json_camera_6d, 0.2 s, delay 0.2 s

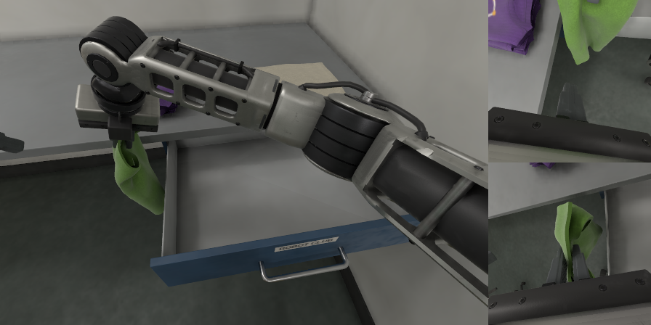R -233 -41 451, -39 44 81, 90 1 43, 11. L -406 -30 412, 31 23 92, 18 94 -30, 0. Base. Head 0 49. Camera 1201, 0 -66 -75
{"right": {"position": [-0.233, -0.041, 0.451], "rotation": [-0.178, -0.900, 0.399, 0.902, 0.013, 0.432], "gripper": 0.011}, "left": {"position": [-0.406, -0.030, 0.412], "rotation": [0.934, -0.256, -0.249, 0.177, 0.938, -0.298], "gripper": 0.000}, "base": [0.000, 0.000, 0.000], "head": [0.001, 0.850]}

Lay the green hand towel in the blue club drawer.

{"right": {"position": [-0.204, -0.042, 0.461], "rotation": [-0.185, -0.882, 0.434, 0.886, 0.042, 0.462], "gripper": 0.006}, "left": {"position": [-0.406, -0.030, 0.412], "rotation": [0.934, -0.256, -0.249, 0.177, 0.938, -0.299], "gripper": 0.000}, "base": [0.000, 0.000, 0.000], "head": [-0.001, 0.849]}
